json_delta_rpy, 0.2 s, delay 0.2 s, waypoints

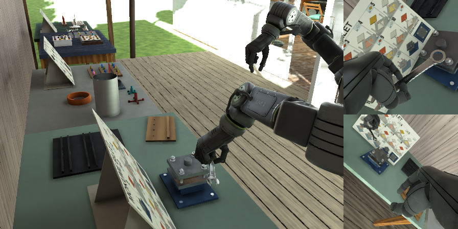R 383 -202 311, -1 1 -100, 77 64 0, 11, tips 13 22 104, 13 56 106, 6 37 63, -8 34 55, -18 33 50. L 467 197 164, -9 -2 -100, -97 -24 9, 3, tips 15 -27 91, 16 -47 91, 5 -38 53, -8 -36 47, -18 -35 43. Base. Camera 382 869 619, 25 -87 -42, -96 -27 0

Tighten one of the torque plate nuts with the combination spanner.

{"right": {"position": {"x": -2.5, "y": -0.2, "z": 1.5}, "rotation": {"roll": 0.0, "pitch": -0.3, "yaw": 0.3}, "thumb": {"thumb_x": 0.1, "thumb_y": 0.0, "thumb_z": 0.0}, "index": {"index_x": -0.1, "index_y": 0.7, "index_z": 0.0}, "middle": {"middle_x": -0.1, "middle_y": 0.4, "middle_z": 0.4}, "ring": {"ring_x": 0.0, "ring_y": -0.7, "ring_z": 0.1}, "little": {"little_x": 0.2, "little_y": -0.1, "little_z": 0.0}}, "left": {"position": {"x": -2.6, "y": 1.5, "z": 1.0}, "rotation": {"roll": 0.0, "pitch": -0.1, "yaw": -0.4}, "grip": 0.00, "thumb": {"thumb_x": 1.0, "thumb_y": -6.9, "thumb_z": -3.0}, "index": {"index_x": 0.1, "index_y": 3.2, "index_z": -0.3}, "middle": {"middle_x": 0.0, "middle_y": 0.0, "middle_z": -0.1}, "ring": {"ring_x": -0.1, "ring_y": -0.1, "ring_z": -0.1}, "little": {"little_x": 0.3, "little_y": 0.2, "little_z": 0.6}}, "base": {"forward": -0.5, "left": 0.1, "turn_left": 0.0}}
